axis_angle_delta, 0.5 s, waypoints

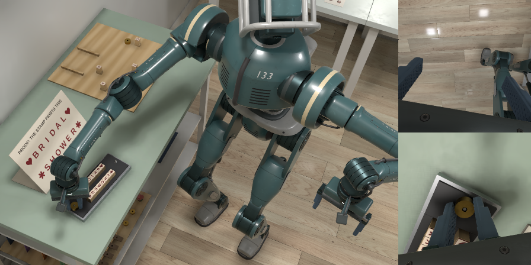R 633 -250 37, 1 0 -100, 74 -67 1, 25. L 296 433 302, 0 0 -100, 0 -100 0, 110. Base. Camera 1044 499 1456, -50 -35 -79, -63 78 5

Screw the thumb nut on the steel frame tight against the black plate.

right position: 0.0 0.0 0.0; rotation: 0.00 0.00 -1.00 68.0; gripper: 1.2
left position: 0.0 0.0 0.0
base: 0.0 0.0 0.0
